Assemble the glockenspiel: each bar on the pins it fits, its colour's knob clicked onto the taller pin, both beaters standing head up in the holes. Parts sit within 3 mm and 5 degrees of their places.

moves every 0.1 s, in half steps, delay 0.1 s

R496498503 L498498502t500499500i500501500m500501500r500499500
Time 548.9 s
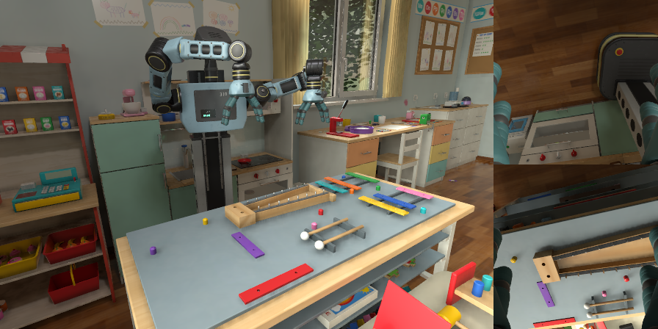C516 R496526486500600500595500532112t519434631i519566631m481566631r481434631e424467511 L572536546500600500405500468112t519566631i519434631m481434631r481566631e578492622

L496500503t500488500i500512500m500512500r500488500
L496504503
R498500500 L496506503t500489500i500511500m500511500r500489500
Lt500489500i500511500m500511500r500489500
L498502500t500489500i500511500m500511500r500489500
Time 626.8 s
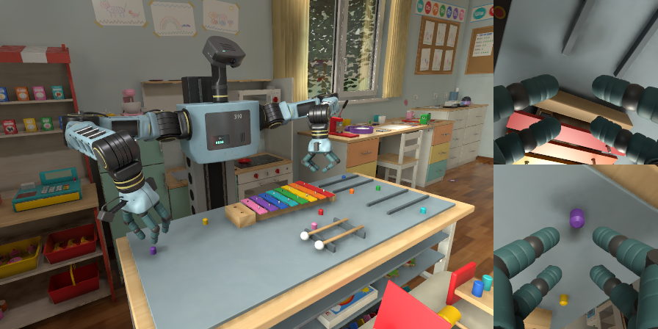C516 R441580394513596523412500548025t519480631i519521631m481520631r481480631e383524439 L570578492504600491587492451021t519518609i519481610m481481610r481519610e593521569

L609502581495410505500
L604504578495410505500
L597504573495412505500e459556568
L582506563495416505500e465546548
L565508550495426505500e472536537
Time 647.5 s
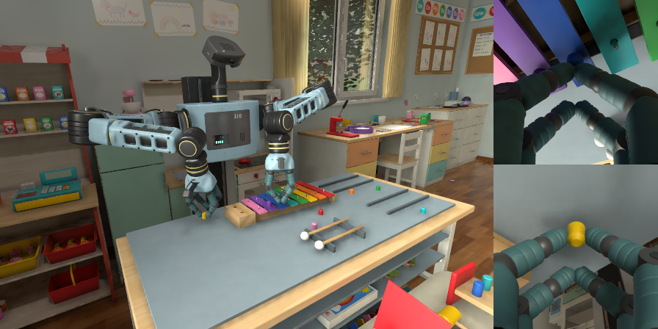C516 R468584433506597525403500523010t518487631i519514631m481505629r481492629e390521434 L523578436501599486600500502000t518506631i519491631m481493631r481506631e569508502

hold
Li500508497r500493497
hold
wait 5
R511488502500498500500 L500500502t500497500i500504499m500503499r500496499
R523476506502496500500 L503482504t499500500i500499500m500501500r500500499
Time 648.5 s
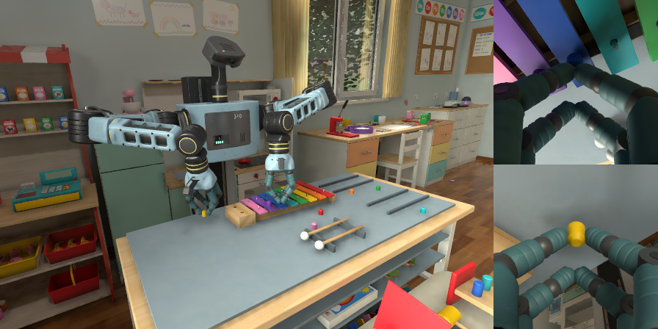C516 R468583433506597525403500523010t518487631i519514631m481505629r481492629e390520434 L523578436501599487600500502000t518506630i519492630m481493630r481506631e568509502

R549466514502494500500 L512474508496496501500t500502500i500498500m500498500r500502500
R575460524500492500500 L525472518496490501500t500505500i500496500m500496500r500504500e519476527
R601462536500490500500 L550478532494486499500t501513500i500488500m500488500r500513500
R620466541500490500500 L575486546494482499500i500490500
R631472543502490500500 L595492557496480499500t500509500m500491500r500510500
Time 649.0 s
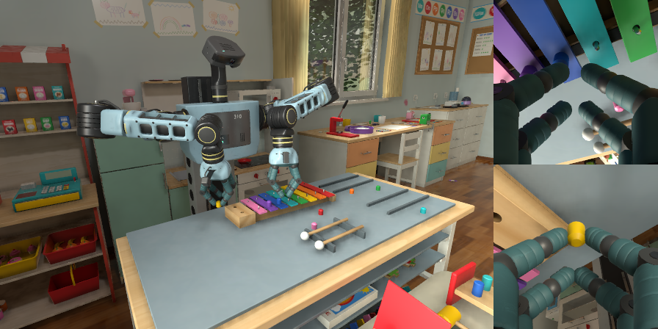C516 R481577436504597526402499518010t518487631i519514631m481505629r481492629e400516430 L528574438502599485600499507013t518514631i519485630m481487631r481513631e571505506

R635476544502490498500e639472483 L608496565496478499500i500497500
R635480544502490498500 L615500568496478499500
R635484544502490498500 L617502572496478499500
R635488544502490498500 L619504571496478499500m500499500
R635492544502490498500 L619506571498478498500
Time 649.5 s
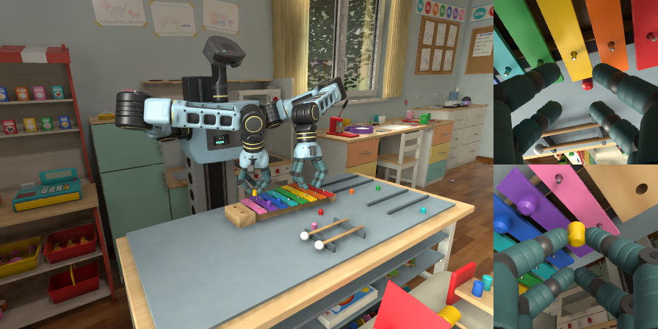C516 R508572444502596527401499511010t518487631i519514631m481505629r481492629e428511426 L550574451504598481598500522024t518520631i519480630m481480631r481520631e584505524

R635496544502490498500 L619508571497478496500
R633500545500490498500 L617510572497478496500e529526603
R631506543500490498500 L617512570495478497500
R622514540499490496500 L617512570496478499500
R599524532501490496500 L612516566496478499500
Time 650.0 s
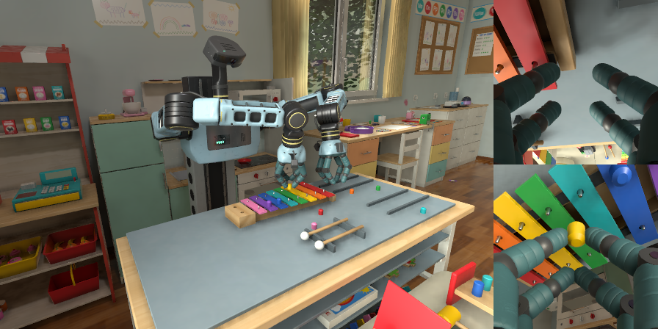C516 R535572453499596528400498503010t518487631i519514631m481505629r481492629e456513433 L575576465508597479593500537024t518520631i519480630m481479631r481520631e593510546

R571530523501492496500 L604516562497478496500
R539524514 L584518551497478496500
R517514505 L561518538497480496500
L536514522
hold
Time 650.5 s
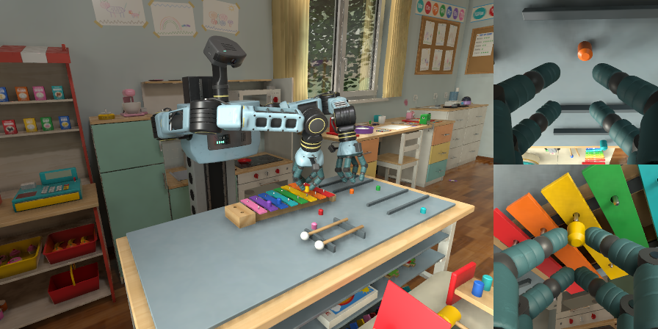C516 R547576457499596529400500499010t518487631i519514631m481505629r481492629e470518442 L594580476512597478586501550024t518520631i519480630m481479631r481520631e594519564

hold
hold
L498498502
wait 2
L496498501
R494498501 L494498499
hold
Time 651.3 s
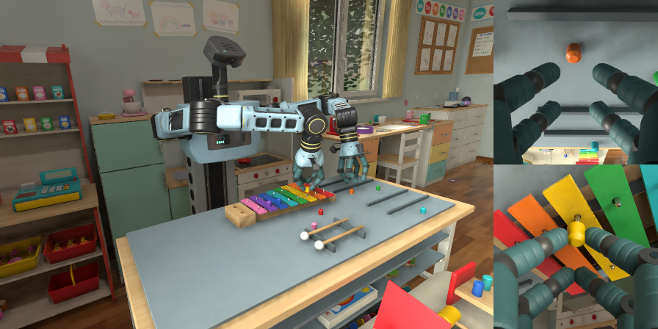C516 R547576456500596529400500499010t518487631i519514631m481505629r481492629e470518442 L594580476513597478586500551024t518520631i519480630m481479631r481520631e594519564

hold
R496500501
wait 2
R498502500498498500500 L499508496
R498506500498498502500 L501518494
R498512500 L503528491
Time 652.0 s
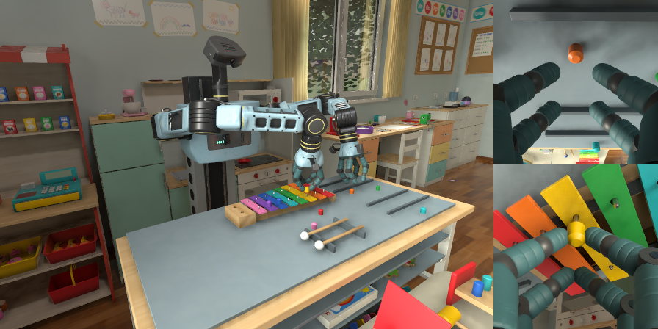C516 R547576456500596528400500499010t518487631i519514631m481505629r481492629e470518441 L594581476513597478586500551024t518520631i519480630m481479631r481520631e594519564

R498516500 L505534491
R496516501 L503534493
R496514501 L499530496
L498522498
L498514500
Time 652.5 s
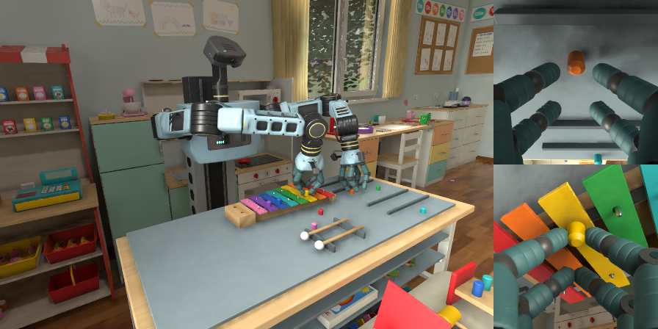C516 R547580456498596528400499498010t518487631i519514631m481505629r481492629e471520442 L595588474513597478586500551024t518520631i519480630m481479631r481520631e595520561

hold
hold
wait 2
Rt500503499i500495498m500498499r500502499
R498498500498498500500t501500500i500500501m500501500r500501500
R498492500498498498500t500498500i500502500m500502500r500498500
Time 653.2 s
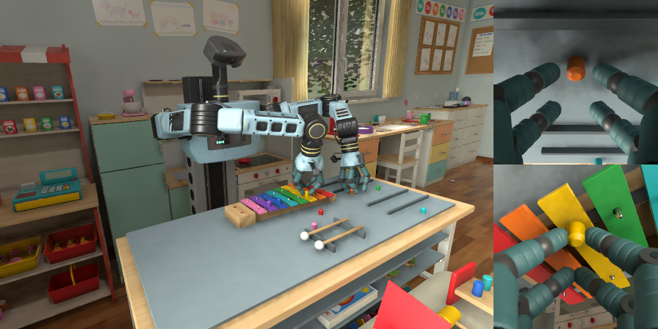C516 R547580456498596528400499498011t518487631i519514631m481505629r481492629e471520442 L595589474513597478586500551024t518520631i519480630m481479631r481520631e595521561

R496486501498500498500t500496500i500504500m500504500r500496500
R496478501497502496500r500496500
R496472501m500504500r500496500
R496478501498500498500i500501500m500507501r500495501
Rt500499500m500507502r500495502
